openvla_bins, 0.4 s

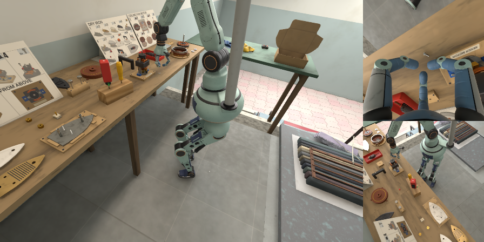R -153 -401 1239, -10 75 65, -99 1 -15, 20, tips 0 -20 132, 15 9 131, -15 9 131. Base. Camera 1412, 10 -75 -66

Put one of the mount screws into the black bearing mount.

124 151 147 128 128 128 35 128 128 129 130 129 130 126 129 130 128 128 128
